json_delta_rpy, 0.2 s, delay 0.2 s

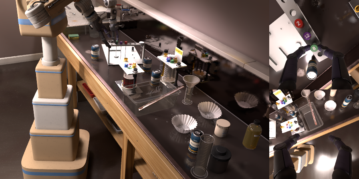R 415 -421 486, 54 17 -82, 3 -98 -18, 84, tips 0 -51 146, 0 50 146. L 455 309 201, 19 -7 -98, -34 -94 0, 16, tips 0 17 145, 0 -16 146. Base. Camera 451 -1907 1059, 7 86 -50, 100 -4 7

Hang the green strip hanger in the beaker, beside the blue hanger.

{"left": {"position": {"x": -0.4, "y": -0.6, "z": 37.2}, "grip": 0.01}}
